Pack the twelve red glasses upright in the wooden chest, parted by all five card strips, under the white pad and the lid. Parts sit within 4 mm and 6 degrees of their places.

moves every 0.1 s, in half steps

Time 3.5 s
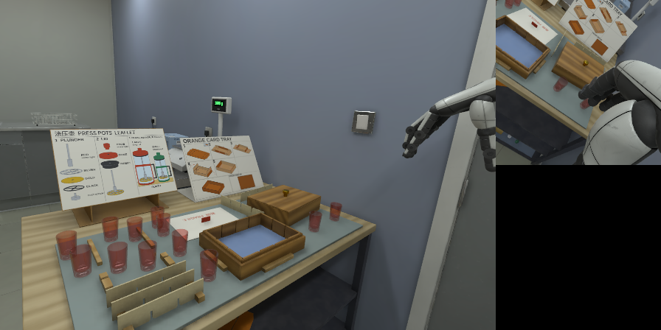C513 R623521401500600500432500573136t521485675i530648677m506649678r482650673l460647646e625461280

hold
B503499500
B512497500
B524495500
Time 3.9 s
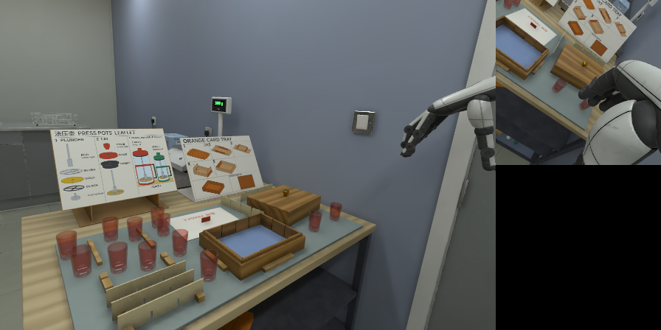C513 R622521404500600501432499573136t521484675i530648677m506649678r482650673l460647646e624461282

B535492500
B544489499
B552487499
R499500503 B558487500
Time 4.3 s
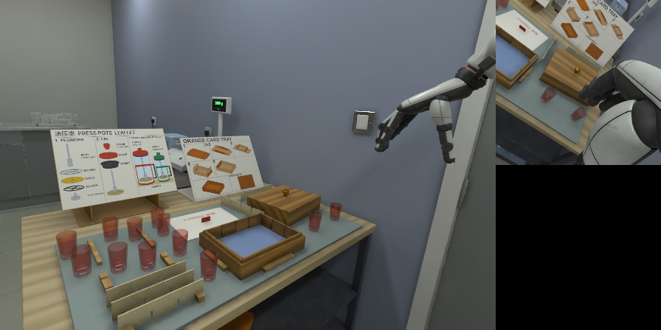C513 R611521422500600501432499573136t521484675i530648677m506649678r482650673l460647646e615461299

B561486500
B562485499
B562485499
B558487500
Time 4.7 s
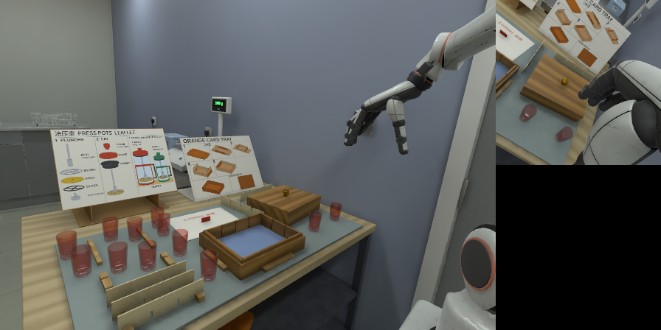C513 R598521447500600500432500574136t521484675i530648677m506649678r482650673l460647646e601461323

B552488500
B545489499
B536491499
B526494500
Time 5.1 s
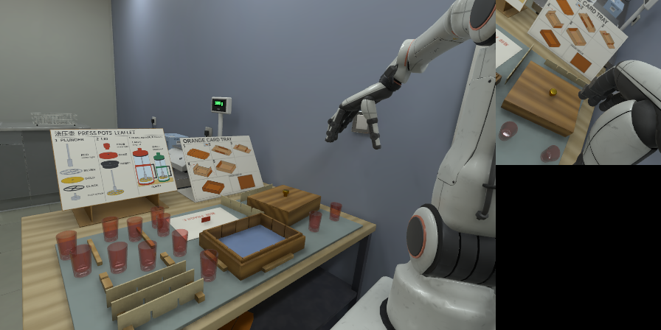C513 R588522464500600500432500574136t521484675i530648677m506649678r482650673l460647646e591461342

B514497500
hold
hold
hold
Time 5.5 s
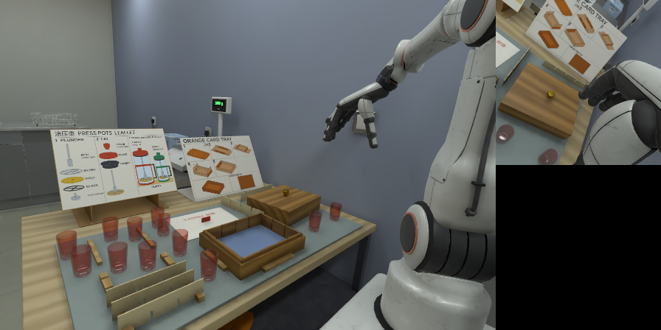C513 R588521465500600500432500574136t521484675i530648677m506649678r482650673l460647646e589461345

hold
hold
hold
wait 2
Ri501500500r500491501l500499501
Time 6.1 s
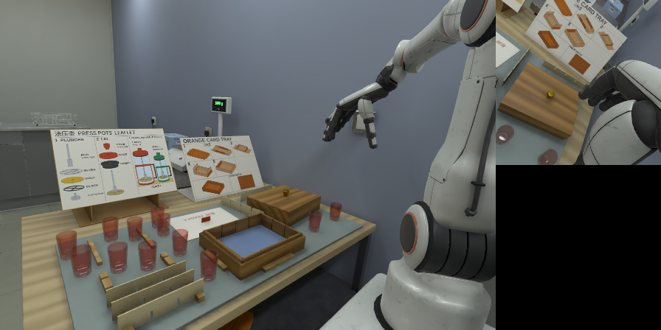C513 R588521466500600500432500574136t521484675i530648677m506649678r482649673l460647646e589461345

Ri502500500m502500500r500454496l502475509
Ri503500500m503500500r502415462l507431500
Rr503427433l510414462
Rr503465432l506444435
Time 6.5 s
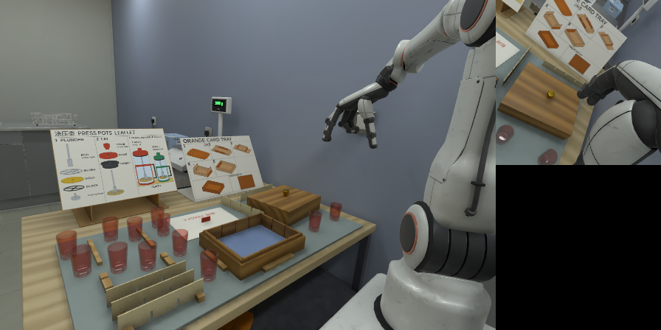C513 R588521466500600500432500574136t521484675i533648677m508649678r485559618l469559626e589461345

Rr501493463l502483445
Rr501499488l501500479
Rr500500497l501500497
R495500504t500505501i501492501m500495500r500500498l501501496
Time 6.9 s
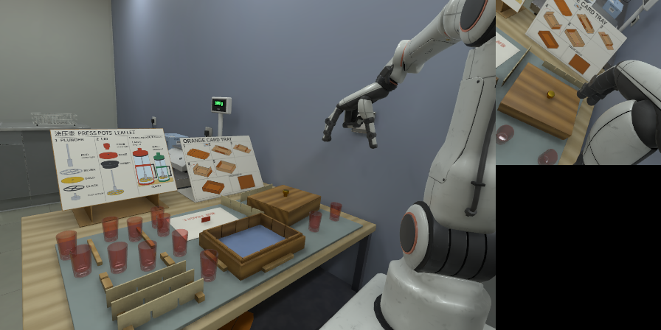C513 R588521466500600500432500574136t521484675i533648677m509649678r486557595l470554589e589461345

R486500513t500510501i501487501m500489500
R471500528500498500500t500512501i500487500m500488500r500500499l500501497
R454498546t500513500i500489500m500488500
R441500560500498500500t500512500i500488500m500488500
